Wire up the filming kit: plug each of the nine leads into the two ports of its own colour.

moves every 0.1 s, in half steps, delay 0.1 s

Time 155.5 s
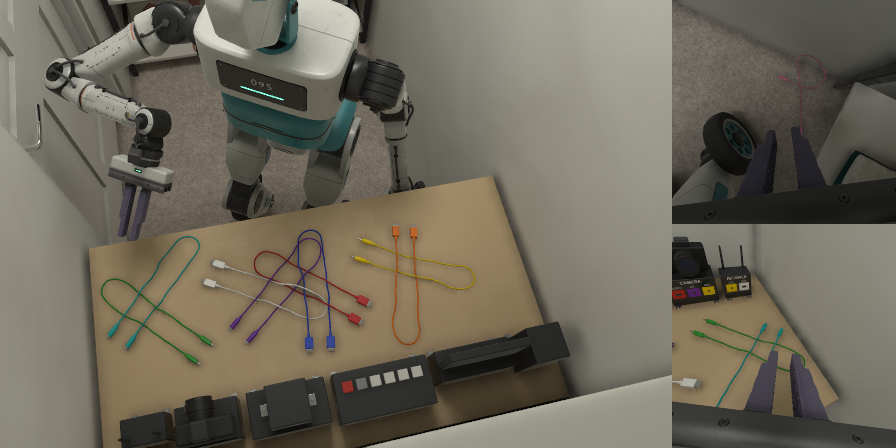C568 R397823379471557423406500535018e359806474 L578974447509599508568500427021e560843478

L500500498 B465502434
R500500502 B462502429
B460503425
B459503423
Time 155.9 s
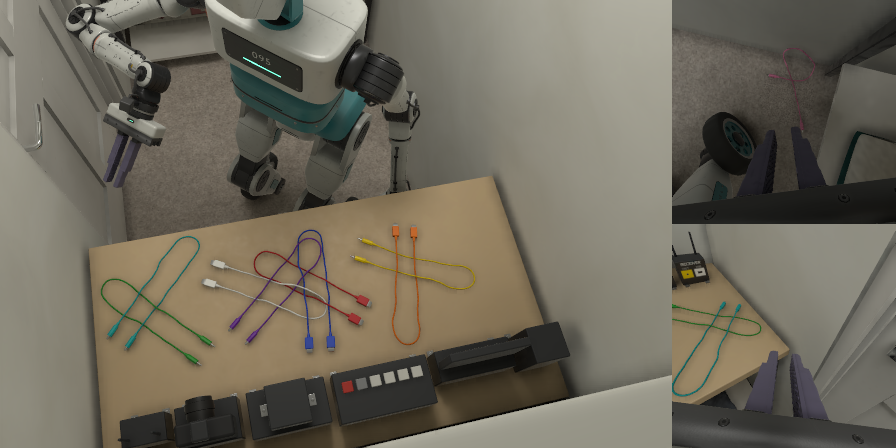C568 R384823416456557431416500554018e368806518 L576974443510599506551500414021e565843478

B459503424
B461503427
B463503431
B467502437
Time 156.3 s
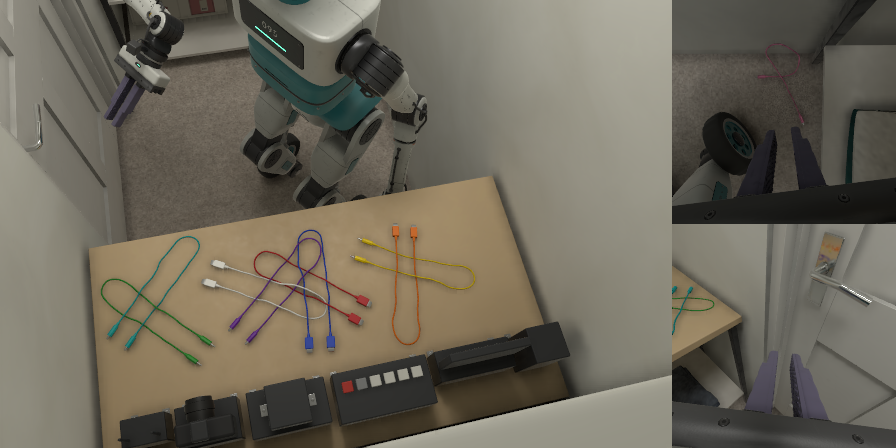C568 R381823457441557443430500572018e387806559 L574974440512599504531500405021e571843476

B471501445
B476501454
R500500498 B481501464
R499500496 B486501475
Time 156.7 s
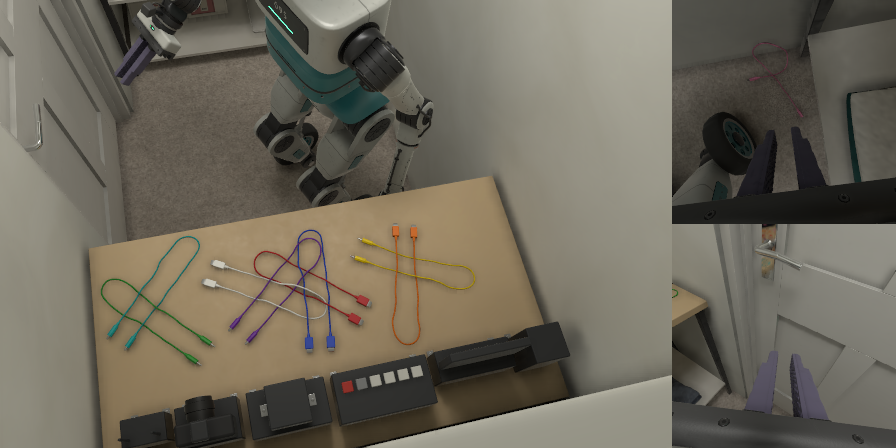C568 R384823483434557452442500581018e405806583 L571974438512599502516500401021e574843474

L500500502 B493500487
L502500502 B498500500
R500502498 B501500516
B501500533
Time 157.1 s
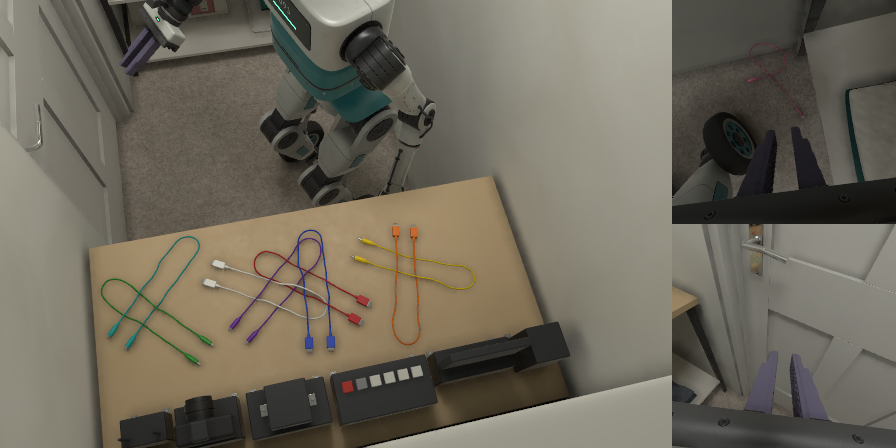C568 R385823484433557452442500581018e406806584 L573974439512599502516500401021e575843475

R501500496 B500500547
L502500502 B499500558
B499500565
B500500566
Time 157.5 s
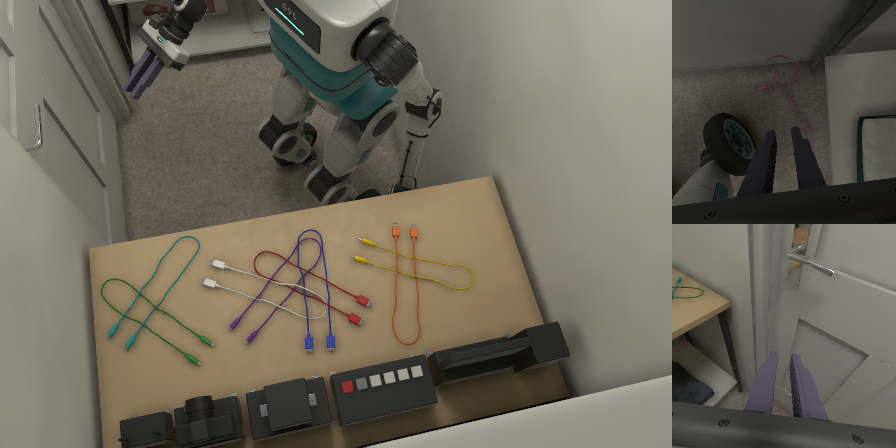C568 R392823462442557442429500571018e396806564 L586974450511599504532500405021e581843486

B500500563
B500500555
B500500543
B500500527
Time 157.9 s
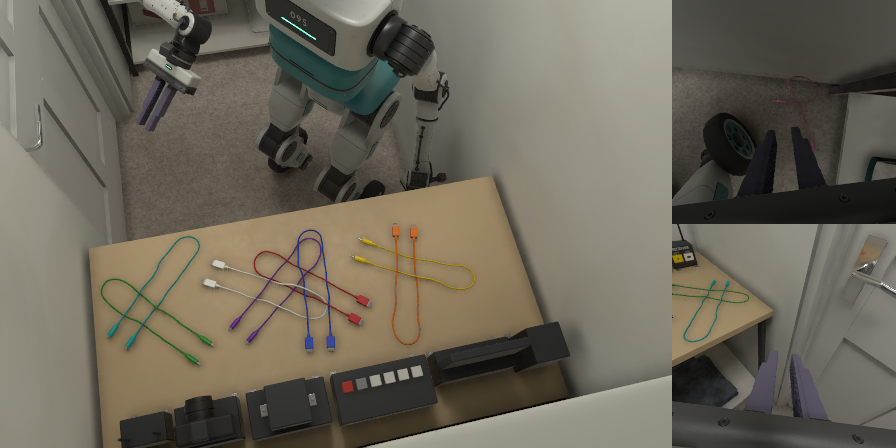C568 R403823441453557433418500558018e390806543 L596974462510599506548500412021e586843497

L498500498 B500500511
R498500502
hold
hold
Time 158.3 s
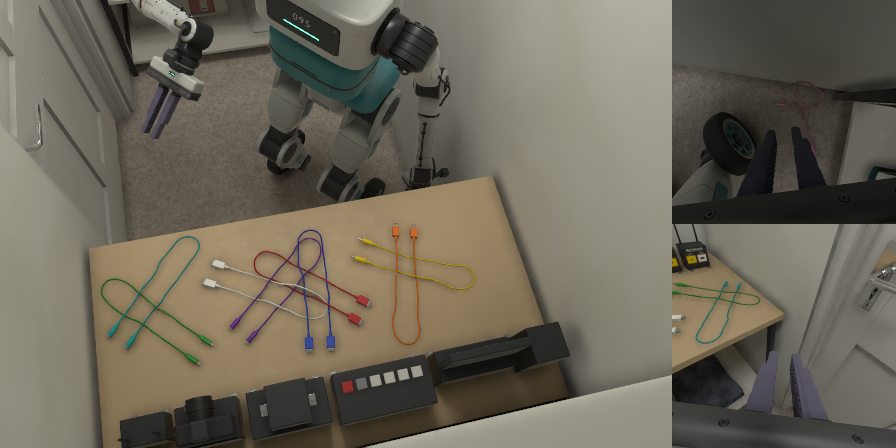C568 R404823439454557432417500556018e390806541 L597974463510599506550500413021e586843498

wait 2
R500504500 L500504500
R500512500e500512500 L500512500e500512500
R500520500e500520498 L500518498e500520502
R500526500e500528498 L500524500e503526504
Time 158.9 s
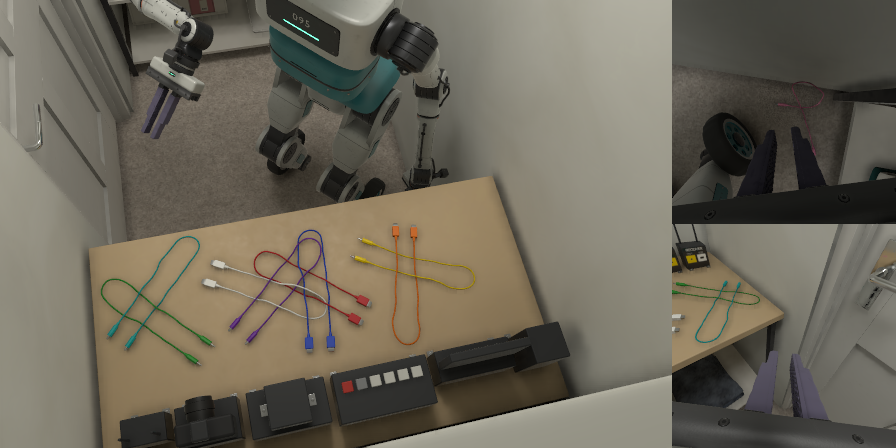C568 R405825439454557432417500556018e390809541 L596976463510599506550500413021e586845498

R500532500e500534500 L500532502e500534502
R500540500e500540500 L500542500e500540500
R500546500e500544502 L500548500e499544496
R500552500e503546504 L500552500e497546490
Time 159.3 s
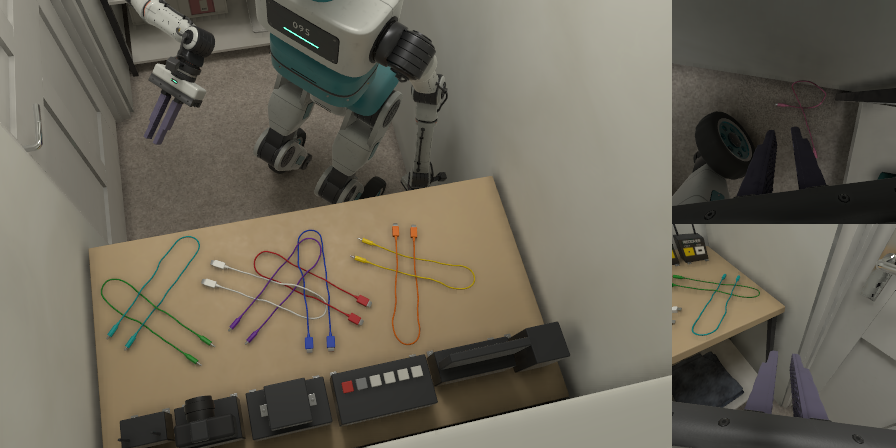C568 R405833439454557432417500556018e390817541 L596984463510599506550500413021e586854497

R500550500e503544504 L500548498e497544492
R500542500e500540500 L500542500e500542498
R498538500e500540498 L502538500e500540502
R500538500e500540500 L500540500e500540502
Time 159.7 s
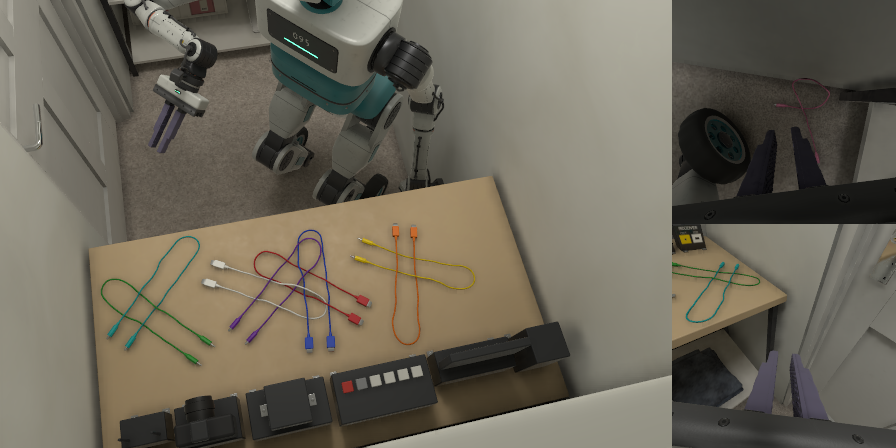C568 R405843439454557432417500556018e390827541 L596994463510599506550500413021e585863496

R500542500e500540500 L500542500e500540500
R500542500e500542500 L500542500e500542500
R500540500e500542500 L500540500e500540502
R500540500e500542500 L500540500e500540500
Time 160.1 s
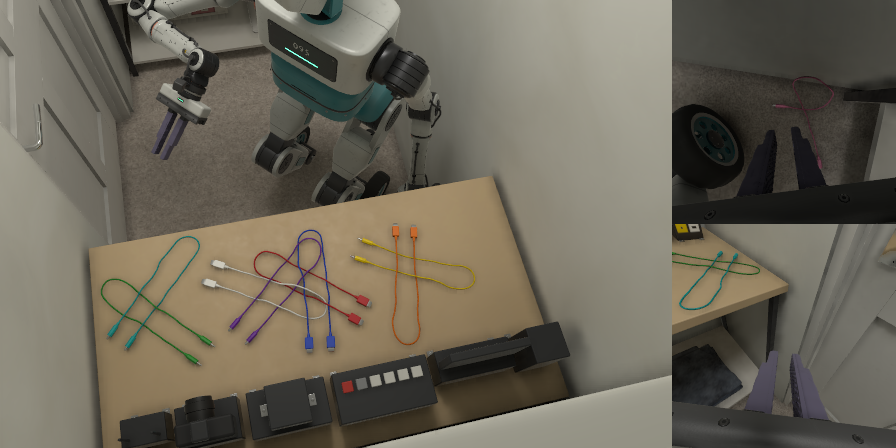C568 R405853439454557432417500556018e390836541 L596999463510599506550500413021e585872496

R500540500e500540500 L500540502e500540500
R500538500e500538498 L500538500e500540502
R500538500e500538498 L500538500e501540504
R500542500e500542500 L500542500e500542500
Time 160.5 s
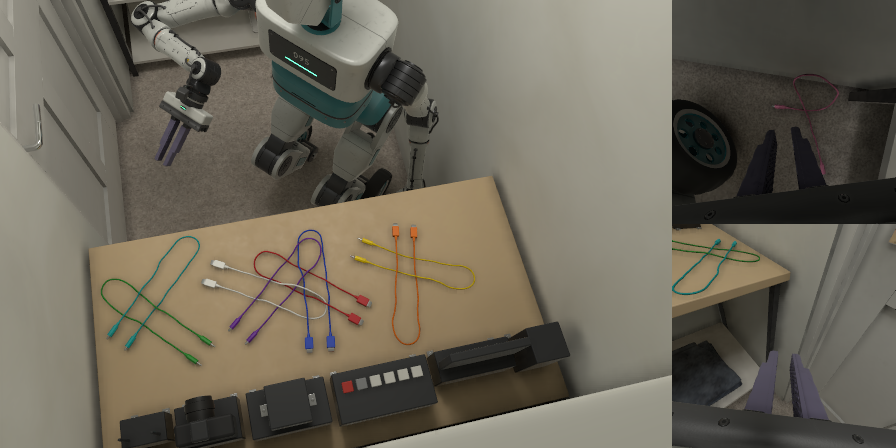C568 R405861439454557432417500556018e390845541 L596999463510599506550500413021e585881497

R500542500e500542500 L500542500e500542500
R500542500e500542500 L500542500e500542500
R500540500e500542500 L500540500e500540502
R500542500e500542500 L500540500e500540500
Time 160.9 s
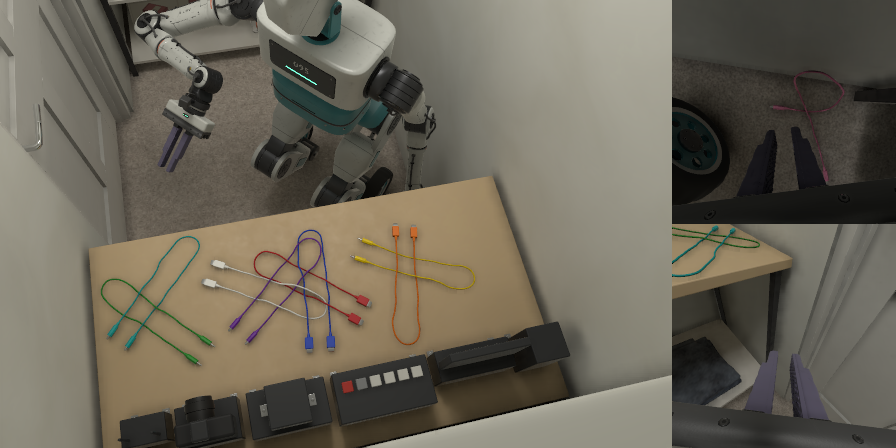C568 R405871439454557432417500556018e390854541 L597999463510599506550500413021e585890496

R500540500e500540500 L500540500e500540500
R500540500e500540500 L500540500e500540500
R500540500e500540500 L500540500e500540500
R500540500e500540500 L500542500e500540498
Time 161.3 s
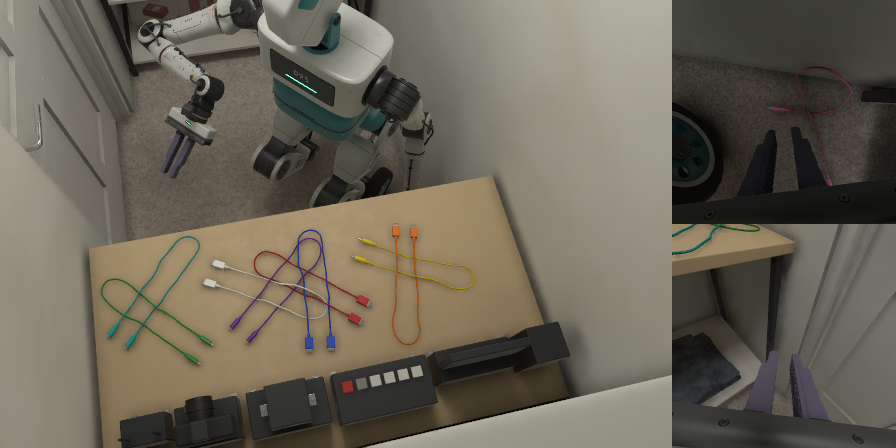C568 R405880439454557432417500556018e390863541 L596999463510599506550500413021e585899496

R500540500e500540500 L500540500e500540500
R500538500e500540500 L500538500e500540502
R500540500e500540500 L500540500e500540502
R500540500e500540498 L500540500e500540502
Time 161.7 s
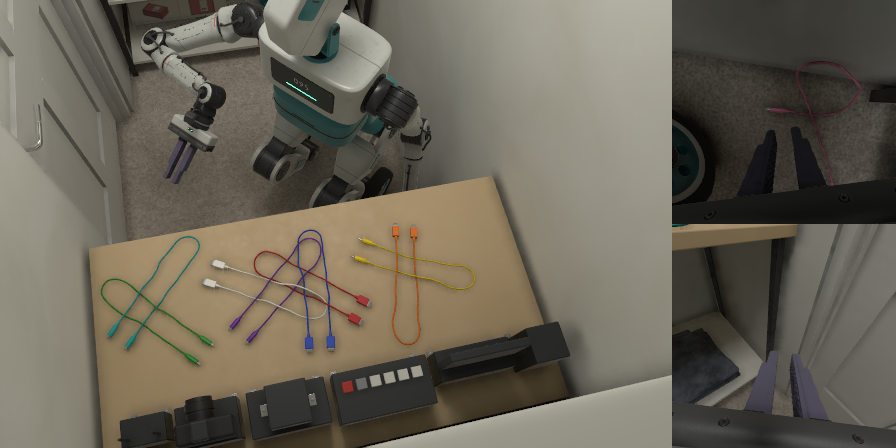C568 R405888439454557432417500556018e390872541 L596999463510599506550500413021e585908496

R500540500e500540500 L500540500e500540502
R500540500e500540500 L500540500e500540500
R500540500e500540500 L500540500e500540500
R500536500e500538498 L500536500e503538504
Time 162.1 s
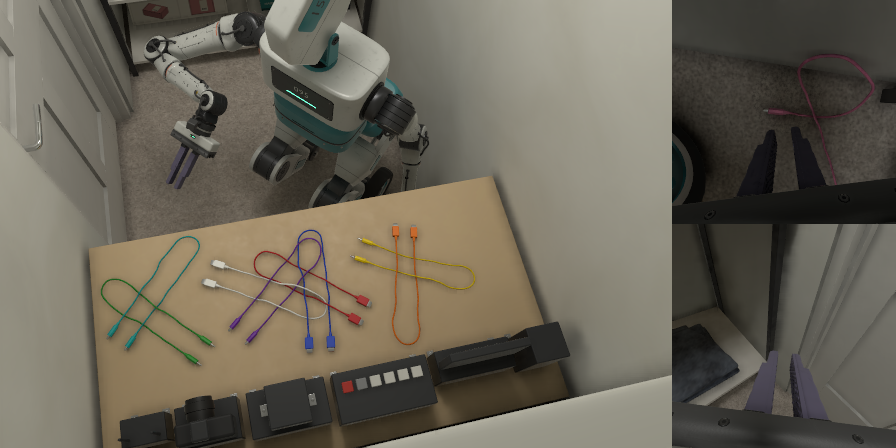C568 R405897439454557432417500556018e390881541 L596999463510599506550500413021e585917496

R500530500e497536496 L500528500e506534511
R500520500e497528496 L500522500e503526510
R500514500e500518498 L500514500e501516504
hold
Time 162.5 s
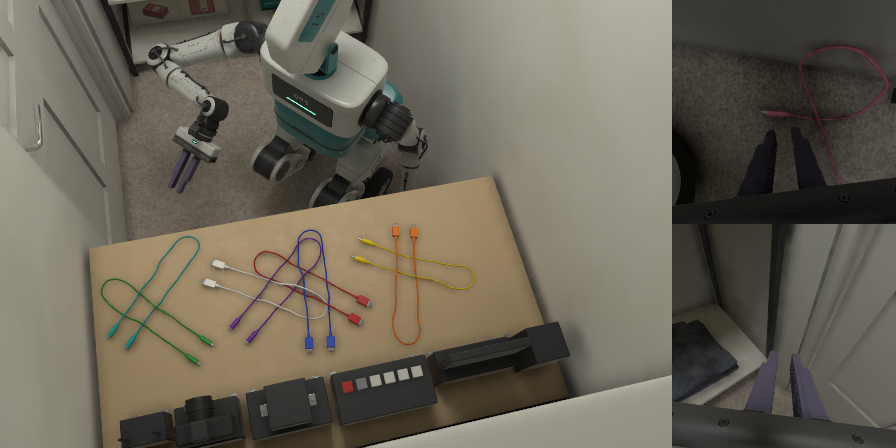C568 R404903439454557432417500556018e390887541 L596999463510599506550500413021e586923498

hold
L500502500
hold
hold
L501502496
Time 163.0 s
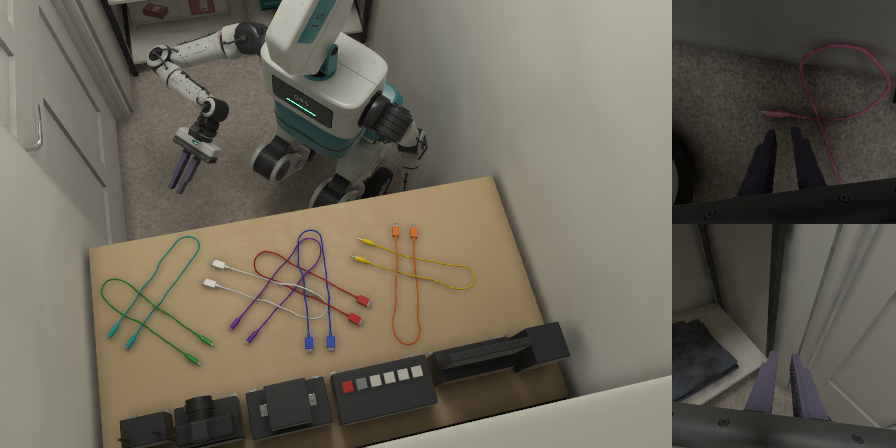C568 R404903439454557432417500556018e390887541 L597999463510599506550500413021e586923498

L502502488
L504502471498502498500
L508504457497504496500
L511506444496506497500
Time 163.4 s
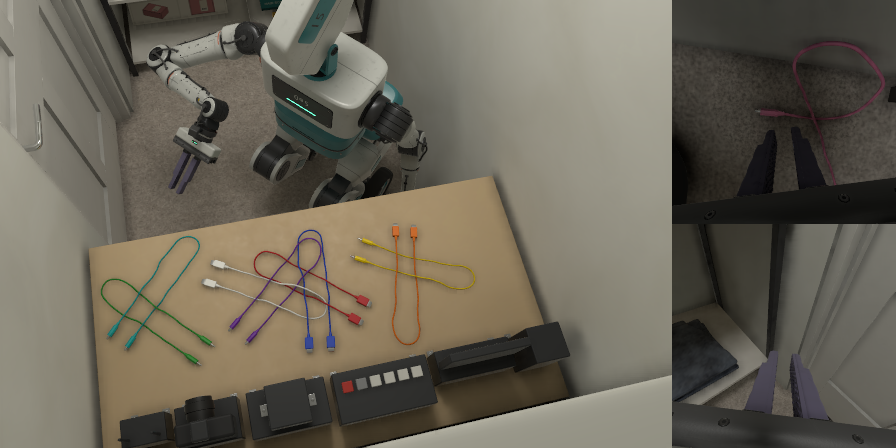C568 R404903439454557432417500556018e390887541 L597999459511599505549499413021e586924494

L510506440496506497500
L510508450497504496500
L507510465497502496500
L504520481
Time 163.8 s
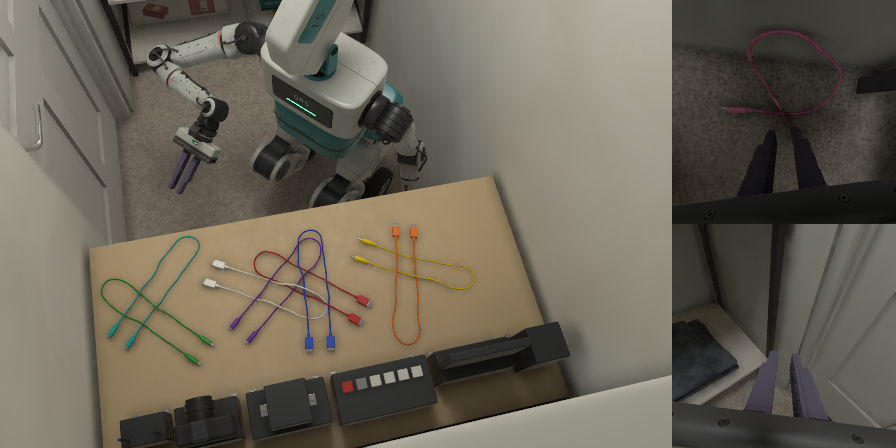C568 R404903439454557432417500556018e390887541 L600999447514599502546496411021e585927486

L501528492
L500532498
L500532500
L500522500
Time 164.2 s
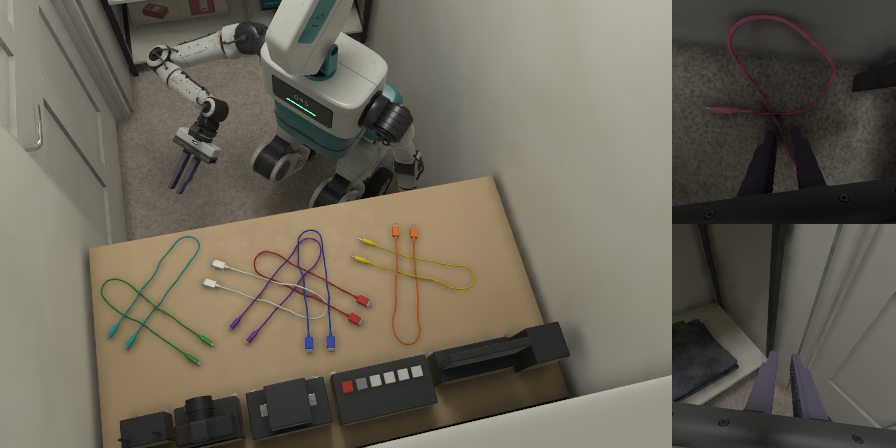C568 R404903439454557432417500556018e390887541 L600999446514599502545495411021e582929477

L500510500
hold
hold
L500500502500500500479
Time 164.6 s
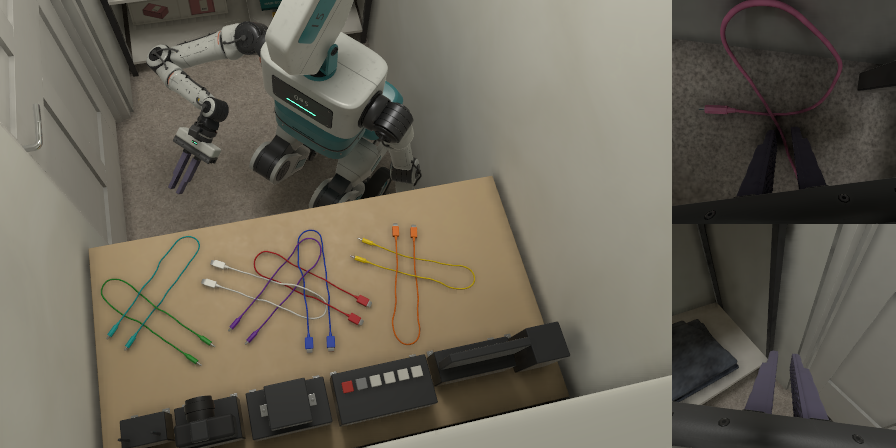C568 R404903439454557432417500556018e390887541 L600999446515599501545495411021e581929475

hold
hold
hold
hold
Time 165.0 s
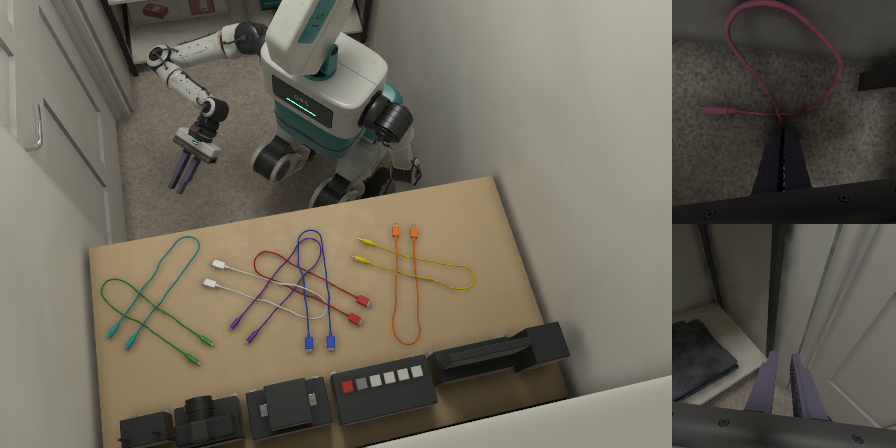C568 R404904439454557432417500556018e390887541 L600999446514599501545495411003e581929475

hold
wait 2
R500498500
R500492500e500492500 L500494500e502494498
R500484500e500484500 L500484500e502484498
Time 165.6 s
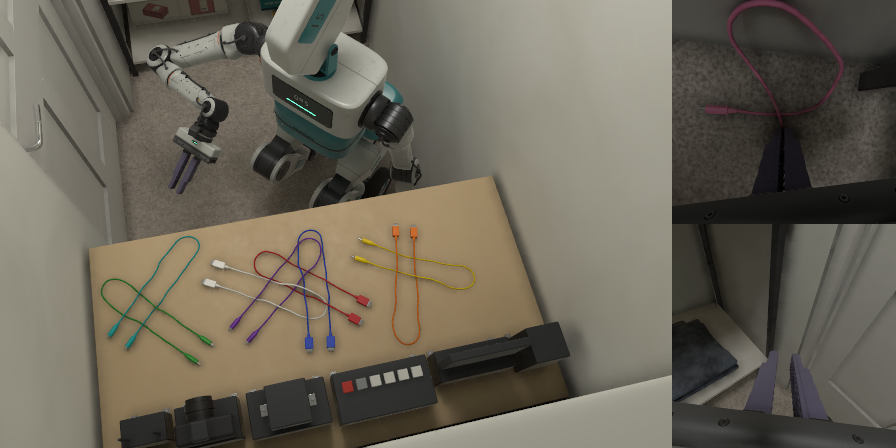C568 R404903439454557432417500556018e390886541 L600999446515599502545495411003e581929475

R500478500e500476500 L500476500e500476498
R500472500e500470500 L500470500e499470496
R500464500e500464500 L500464500e499464496
R500456500e500458498 L500456498e501458504
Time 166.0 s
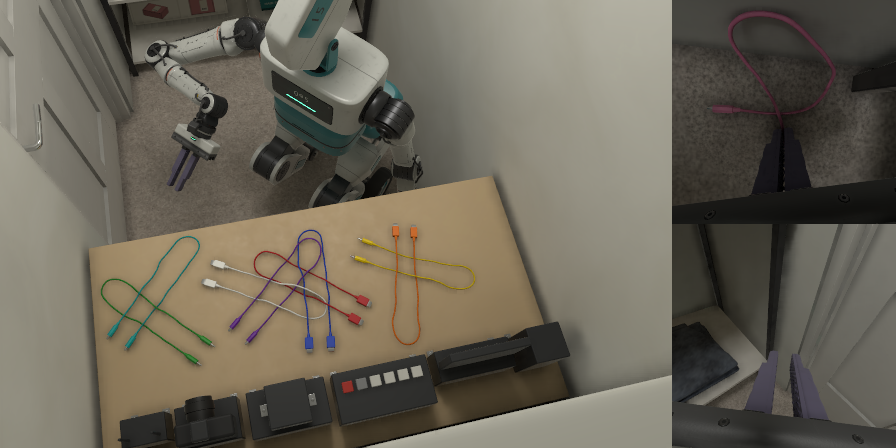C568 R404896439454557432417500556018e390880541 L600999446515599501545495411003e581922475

R500452500e499456496 L500450500e504456514
R500448500e497454496 L500448502e506456517
R500454500e500456498 L500454500e503458506
R500456500e500458500 L500458500e500458500
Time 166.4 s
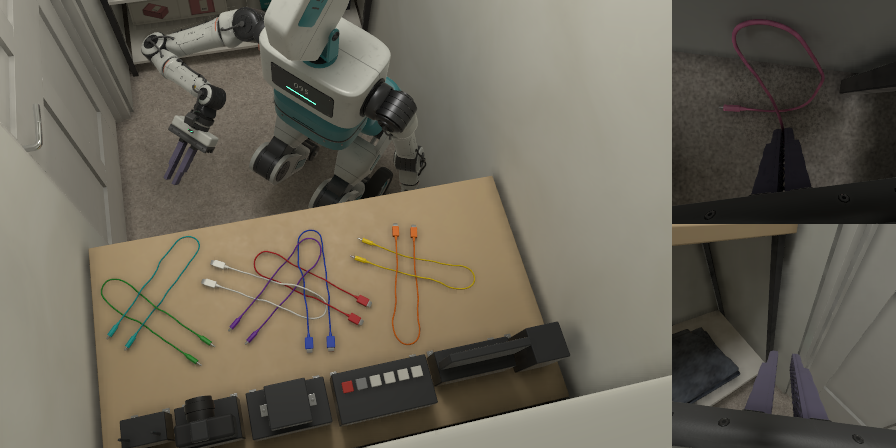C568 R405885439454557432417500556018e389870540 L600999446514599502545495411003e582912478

R500458500e500460500 L500458498e500458500
R500458500e500458500 L500458500e502458500
R500460500e500458500 L500458500e500458500
R500462500e500458500 L500460500e497460496
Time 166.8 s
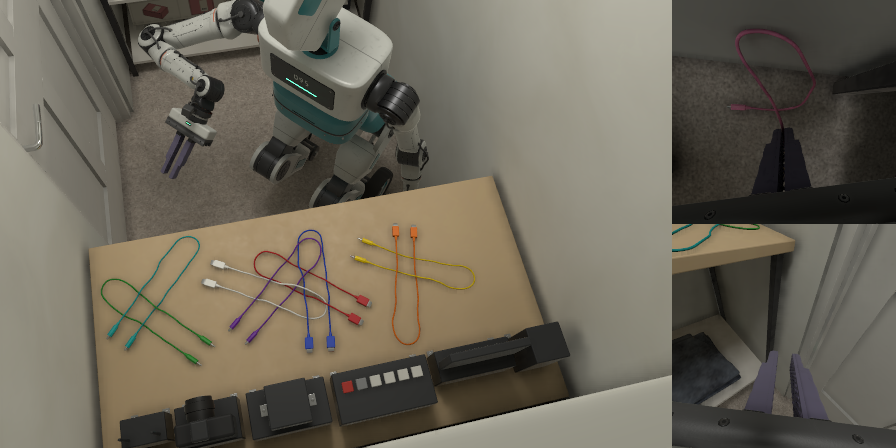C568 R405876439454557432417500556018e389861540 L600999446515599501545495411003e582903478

R500460500e500458500 L500460500e500460498
R500460500e500460500 L500460500e500460498
R500458500e500460500 L500456500e500458502
R500460500e500458500 L500458500e500458498
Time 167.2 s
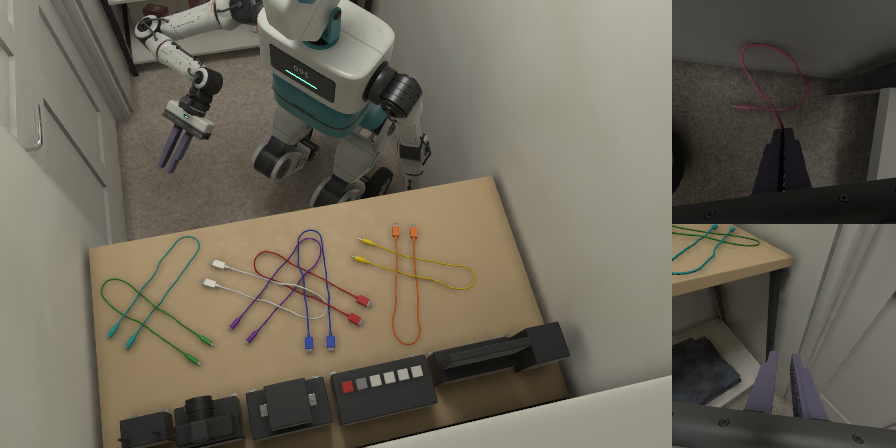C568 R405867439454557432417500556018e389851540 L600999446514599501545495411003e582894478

R500458500e500458500 L500458500e500458498
R500454500e500458500 L500456498e500458502
R500458500e500458500 L500458500e500458500
R500462500e500458502 L500462502e499460494
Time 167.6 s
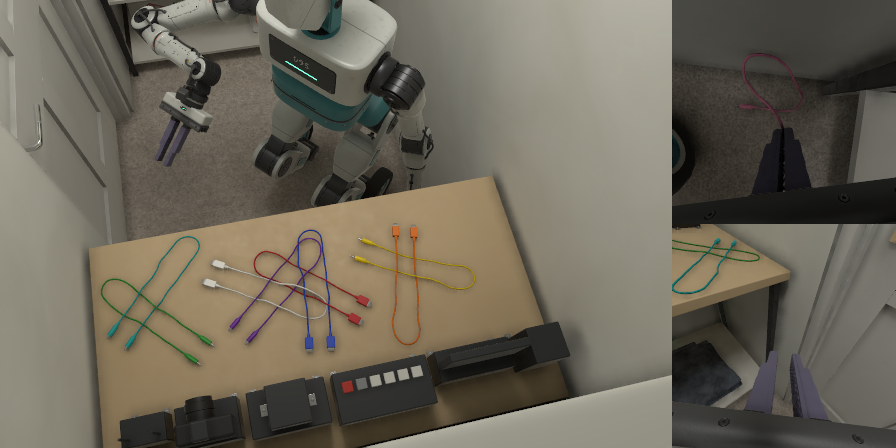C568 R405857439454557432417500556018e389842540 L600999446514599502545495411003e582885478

R500460500e500458500 L500460500e499458496
R500456500e500458500 L500456498e500458500
R500456500e500458500 L500456500e500458502
R500458500e500458500 L500458500e500458500
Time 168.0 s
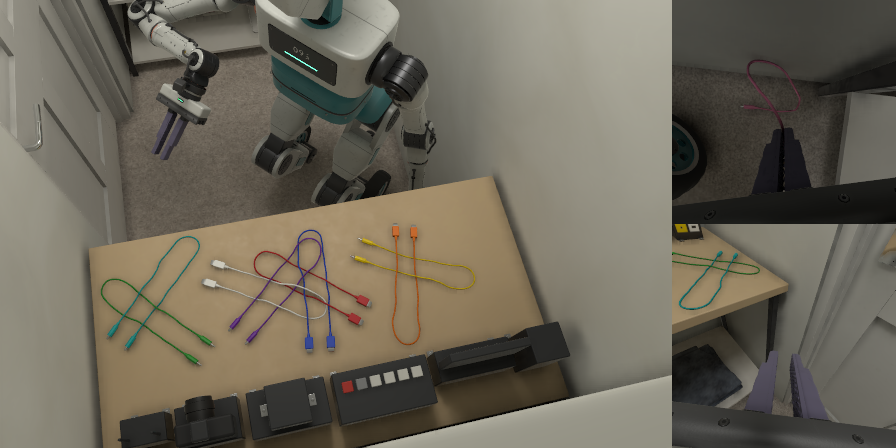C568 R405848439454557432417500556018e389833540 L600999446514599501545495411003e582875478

R500460500e500458500 L500460500e500458498
R500460500e500458500 L500460500e499460496
R500458500e500458500 L500458500e500458500
R500458500e500458500 L500458500e500458500
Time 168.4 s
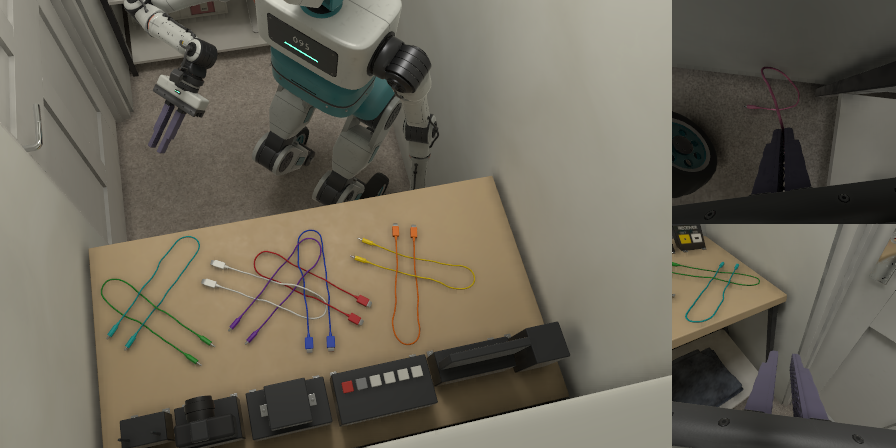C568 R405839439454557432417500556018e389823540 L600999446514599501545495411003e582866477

R500458500e500458500 L500458500e500458500
R500460500e500458500 L500458500e500460498
R500458500e500458500 L500458500e500458500
R500460500e500460500 L500460500e499460496
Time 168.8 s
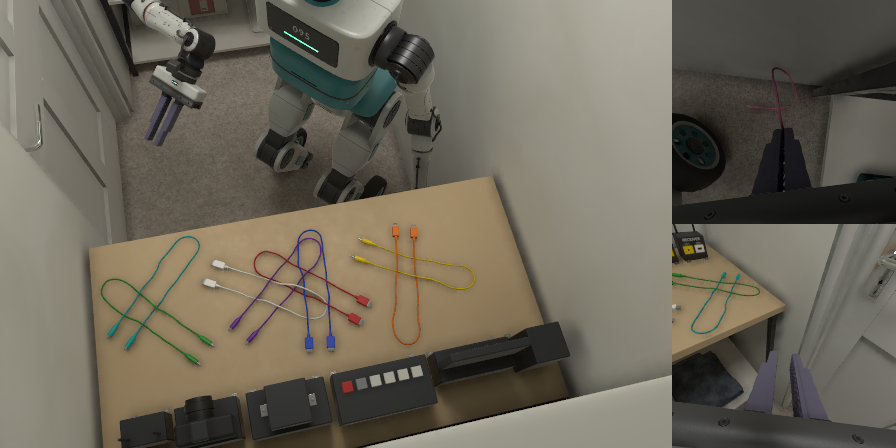C568 R405830439454557432417500556018e389814540 L600991446514599501545495411003e582857477

R500464500e500460502 L500466500e494460489
R500474500e501464506 L500472500e491466479
R500482500e501476504 L500480500e494476487
R500488500e500488500 L500488500e499488496
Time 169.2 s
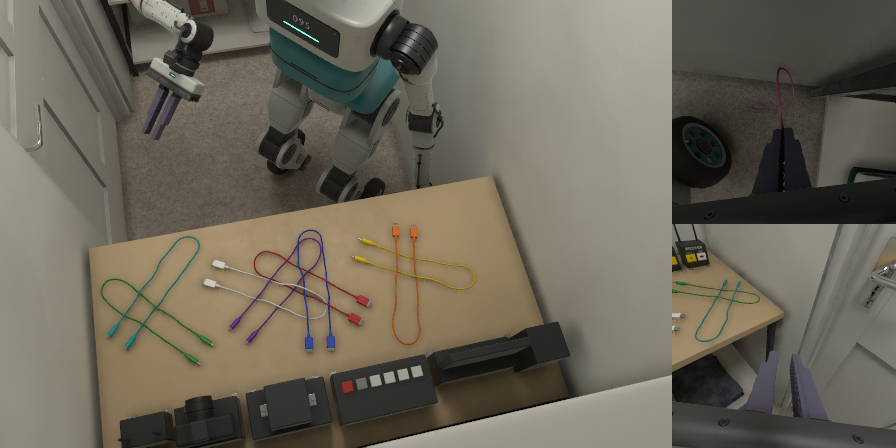C568 R405824439454557432417500556018e390807541 L600985446514599501545495411003e581849474

Le502498502
hold
hold
hold
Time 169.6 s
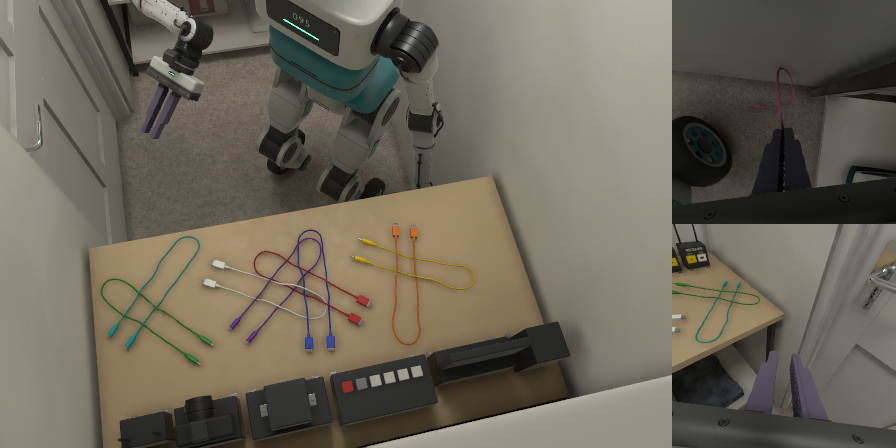C568 R405823439454557432417500556018e390806541 L600984446515599501545495411003e581849474

hold
L499496504
L497492510
L495484525502498502500
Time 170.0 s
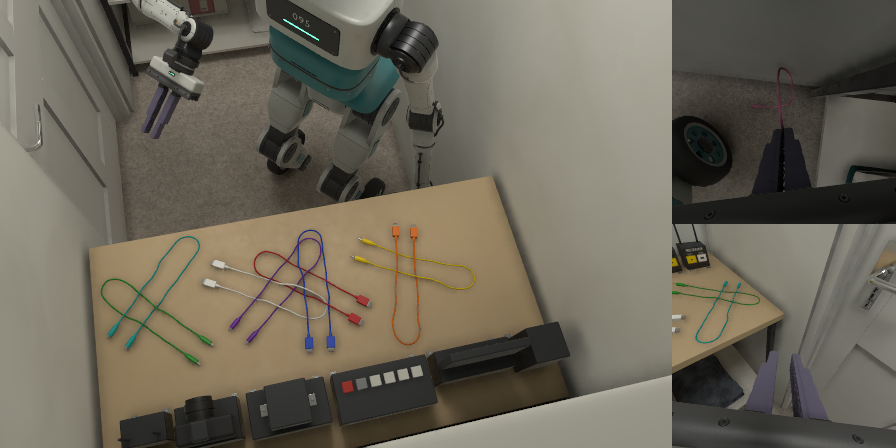C568 R405823439454557432417500556018e390806541 L600983447514599502545495411003e581849477

L491472538
L489464550503496504500
L489460554504496503500
L489462552504496503500
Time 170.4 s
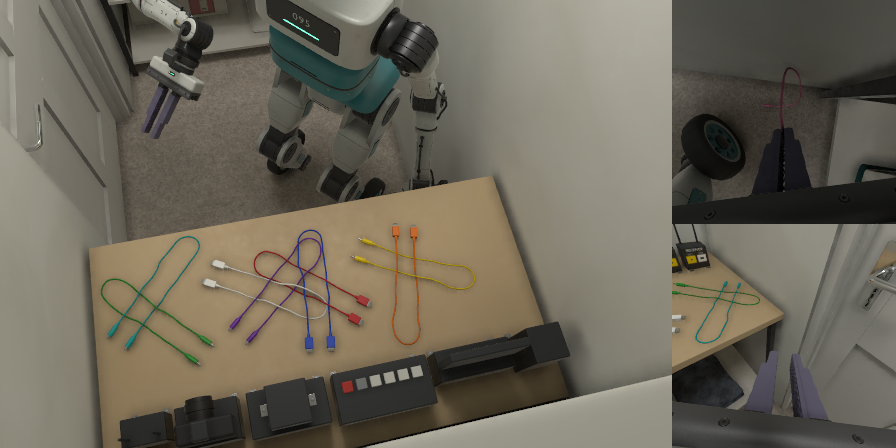C568 R405823439454557432417500556018e390806541 L597976457512599504548498412003e585845493

L490468546503496504500
L494480529
L496490515
L499496506502500500500
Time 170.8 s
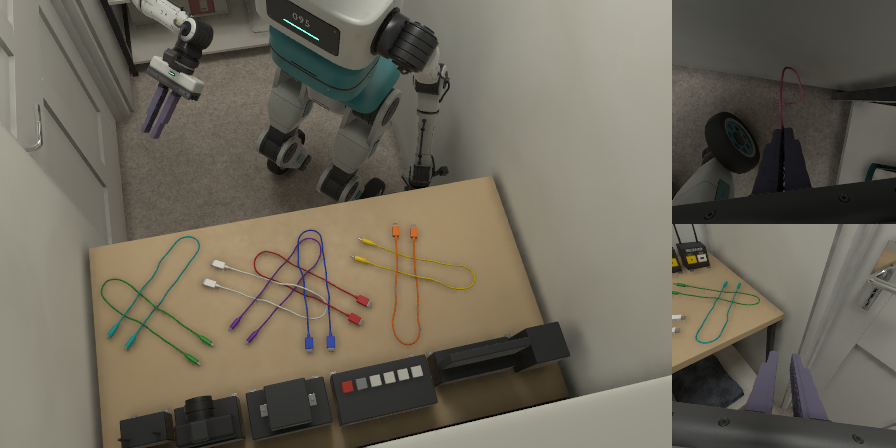C568 R405823439454557432417500556018e390806541 L596971464511599506549500413003e586841501

hold
hold
hold
hold
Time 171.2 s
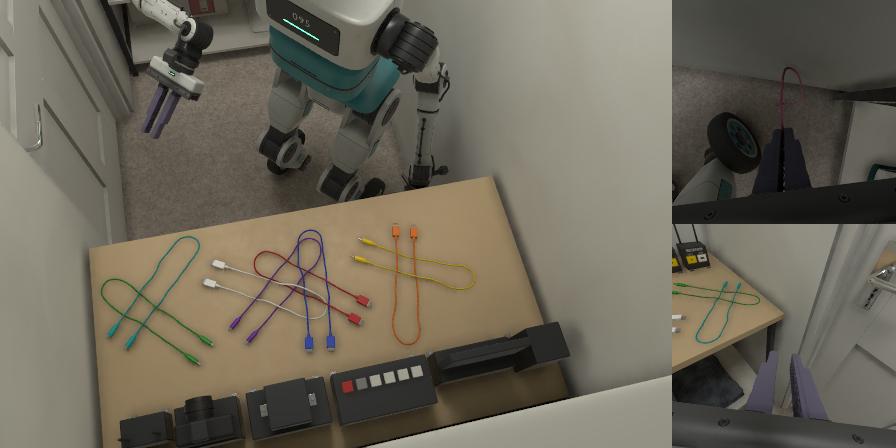C568 R405823439454557432417500556018e390806541 L596971464511599506549500413003e586841501

hold
Re506514499
Re518538498
Re530556496
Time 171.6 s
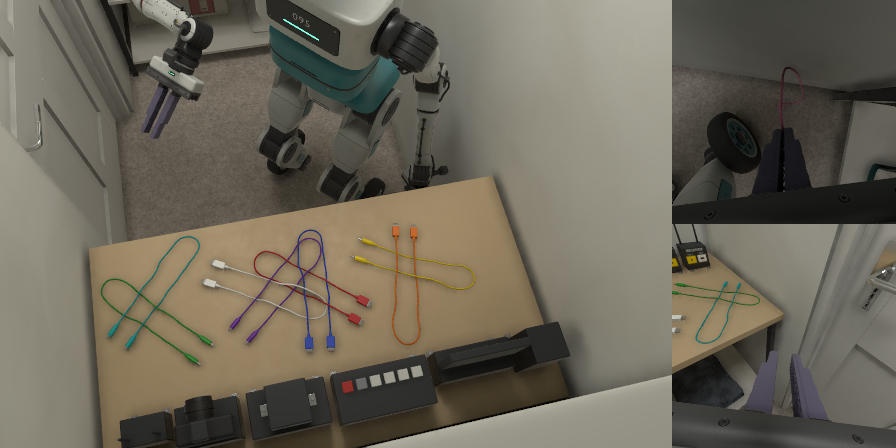C568 R405823439454557432417500556018e391810540 L596971464511599506549500413003e586842501

Re538562495
Re543562492
Re547564488
Re552562485
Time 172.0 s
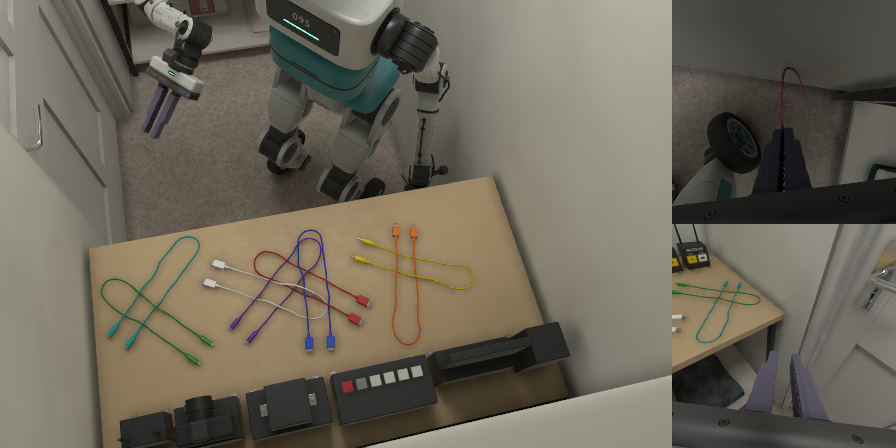C568 R405823439455558432417500556018e400824539 L596971464511599506549500413003e586841501

Re552556485
hold
hold
hold
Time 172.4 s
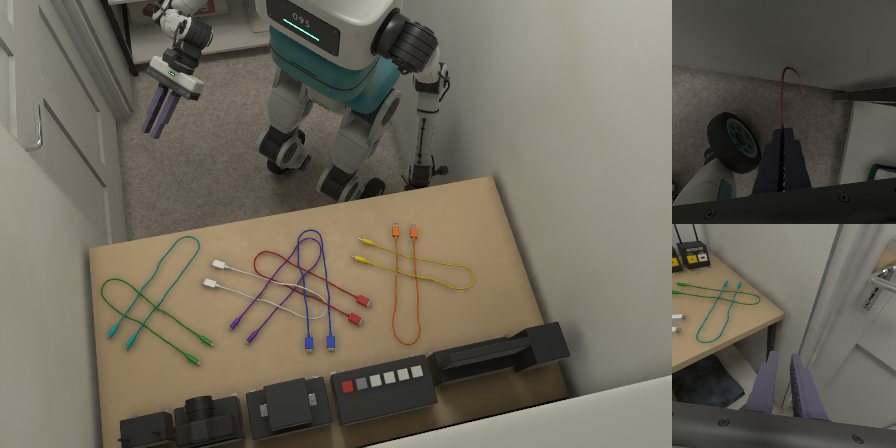C568 R405823439454557432417500556018e407831537 L596971464511599506549500413003e586841501

B500500494
B500500482
R498500502 L498500498 B500500466
B500500451
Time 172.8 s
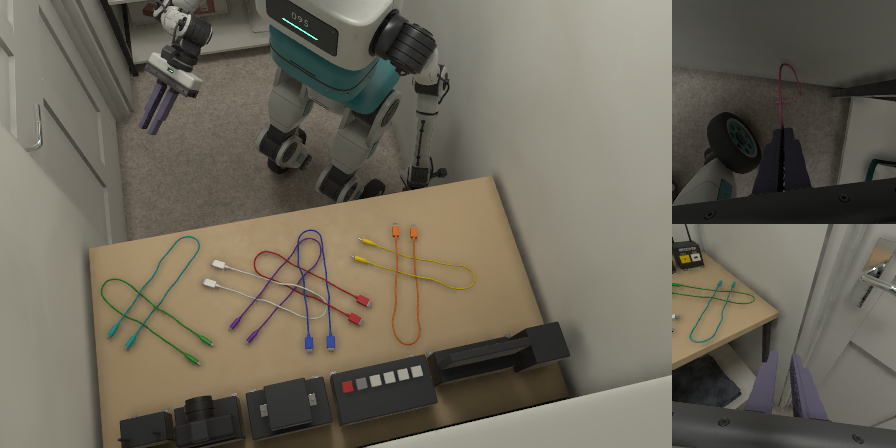C568 R401823446451557435420500560018e408831543 L593971460511599506544500410003e585842498

B500500440
B500500434
R500500502 B500500432
B500500434
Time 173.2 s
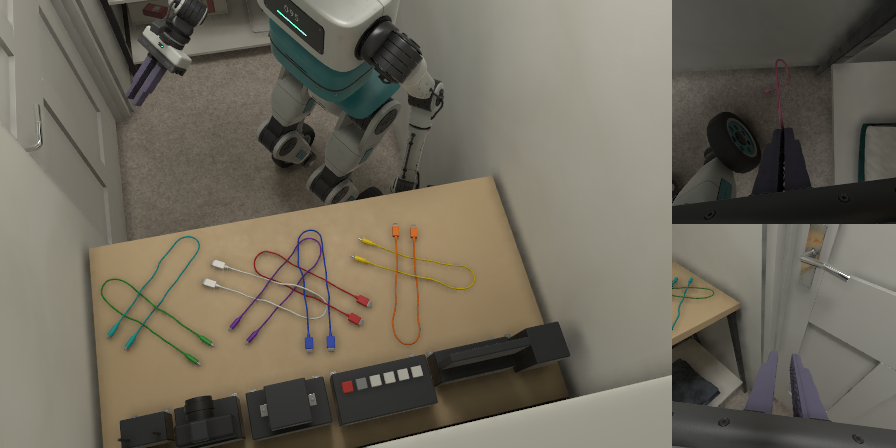C568 R389823470439557445433500575018e416831564 L580971446512599504526500404003e580842485

B500500440
B500500451
R500500498 B500500464
B500500480
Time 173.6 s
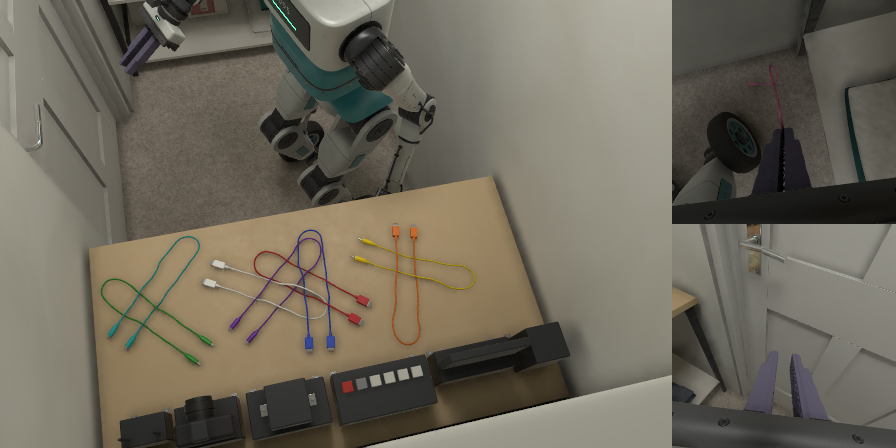C568 R383823490431557455446500584018e424831579 L569971437513599502511500401003e574842476

R500500498 B502500497
R500500498 L502500500 B508500513
B518500527
R497502496 B528501541
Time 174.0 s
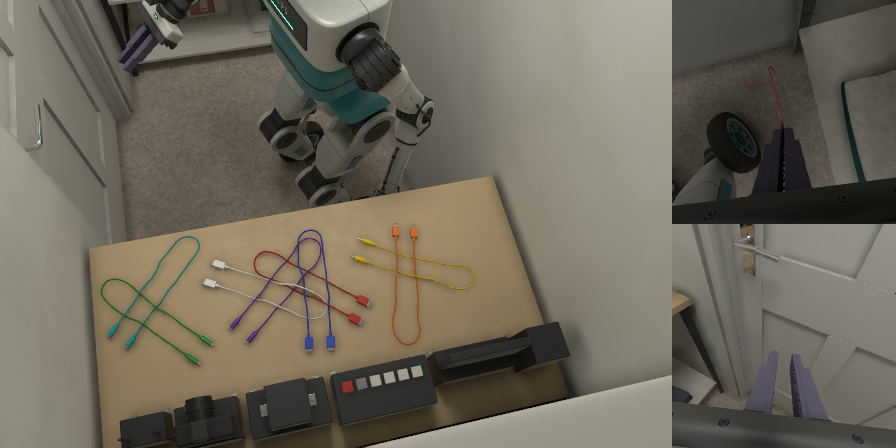C568 R381823485432557453443500582018e419831575 L568971437512599502514500401003e572842475

L500500502 B536502553
R499500496 L500500502500498500500 B542502562
R502500498 B546503568
B548503571
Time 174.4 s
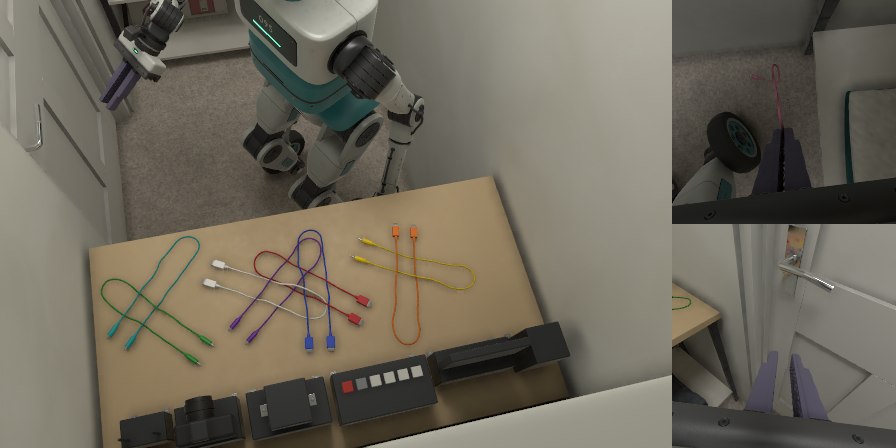C568 R375823449442557442429500571018e396831544 L567971437512599504532500405003e565841475

B548503571
B546503568
B541503562
B535502553
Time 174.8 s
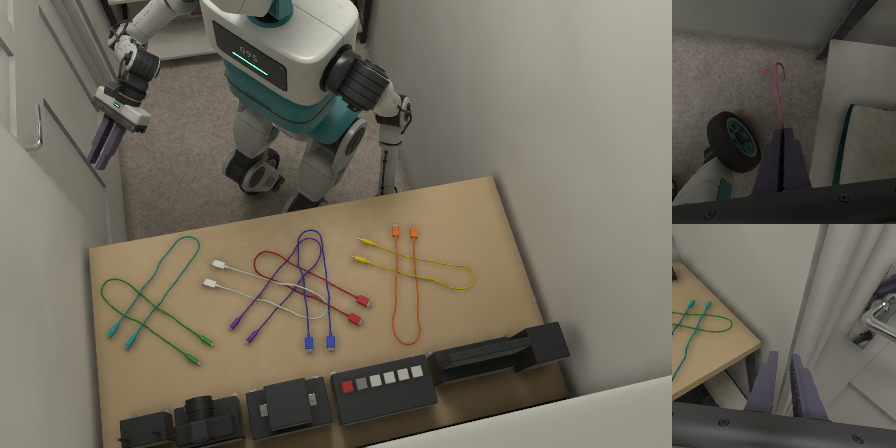C568 R376823408455557432416500555018e377831506 L567971437511599506551500414003e556841474

B527501541
B519501528
R500498502 B509500514
R499498504 L500500498500502500500 B502500506
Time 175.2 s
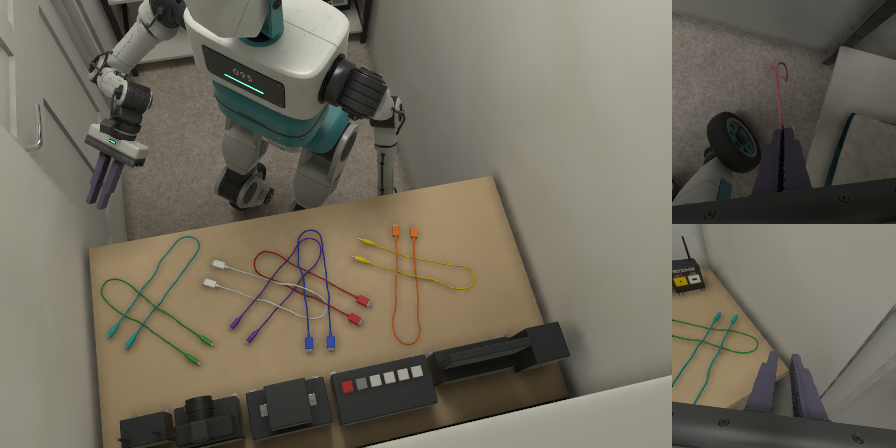C568 R380823390462558428412500547018e371831488 L567971436510599508559500419003e553841472

B499500508
B499500517
B500500526
R502500498 B500500535
